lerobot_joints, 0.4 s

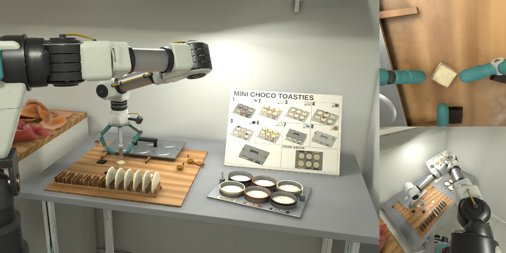R joints 85 75 -109 124 73 -70 -63, 440 -368 782, 0 1 -100, -43 90 1, 46, tips 0 -29 167, 26 14 168, -25 15 168. Torso joints 346. Base. Camera -1042 -249 1421, 92 -24 -32, -25 -97 1
{"j1.pos": 85.0, "j2.pos": 75.1, "j3.pos": -108.9, "j4.pos": 123.9, "j5.pos": 73.0, "j6.pos": -69.6, "j7.pos": -63.4, "grip.pos": 26, "thumb_x.pos": 0.0, "thumb_y.pos": -29.3, "thumb_z.pos": 167.2, "index_x.pos": 25.7, "index_y.pos": 14.5, "index_z.pos": 167.6, "middle_x.pos": -25.2, "middle_y.pos": 14.6, "middle_z.pos": 167.7, "t1.pos": 345.9, "forward.pos": 0.0, "left.pos": 0.0, "turn_left.pos": 0.0}

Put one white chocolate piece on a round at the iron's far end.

{"j1.pos": 82.5, "j2.pos": 73.9, "j3.pos": -109.9, "j4.pos": 122.9, "j5.pos": 70.1, "j6.pos": -67.3, "j7.pos": -61.4, "grip.pos": 26, "thumb_x.pos": 0.0, "thumb_y.pos": -29.5, "thumb_z.pos": 167.2, "index_x.pos": 25.6, "index_y.pos": 14.9, "index_z.pos": 166.9, "middle_x.pos": -25.1, "middle_y.pos": 14.6, "middle_z.pos": 167.1, "t1.pos": 345.8, "forward.pos": -0.1, "left.pos": 0.1, "turn_left.pos": 0.0}
